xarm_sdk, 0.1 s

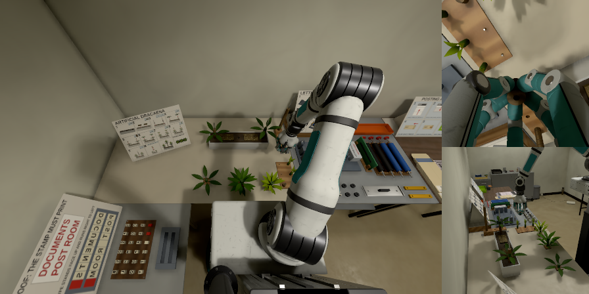R 537 -177 212, 0 0 -100, 100 8 0, 15, tips 0 -15 146, 16 -5 146, 10 13 146, -9 11 146, -14 -5 145. Base. Head 0 57. Camera 13 186 1049, 54 0 -84, 0 -100 0
arm.set_servo_cartesian([536.6, -176.5, 212.1, -179.8, 0.3, 94.7])
arm.set_gripper_position(80)
arm.move_thumb(0.0, -15.4, 146.4)
arm.move_index(15.9, -5.2, 145.6)
arm.move_middle(9.5, 13.3, 146.5)
arm.move_ring(-8.8, 11.5, 145.8)
arm.move_little(-13.9, -4.8, 145.3)
base.move(0.0, 0.0, 0.0)
head.move(0.0, 57.3)

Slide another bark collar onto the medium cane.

arm.set_servo_cartesian([576.7, -162.3, 246.2, -179.8, -0.2, 95.2])
arm.set_gripper_position(1)
arm.move_thumb(0.0, -4.4, 140.6)
arm.move_index(4.1, -1.4, 138.9)
arm.move_middle(2.6, 0.4, 138.5)
arm.move_ring(-1.8, 0.5, 138.9)
arm.move_little(-6.0, -0.9, 141.3)
base.move(-0.1, 0.0, 0.0)
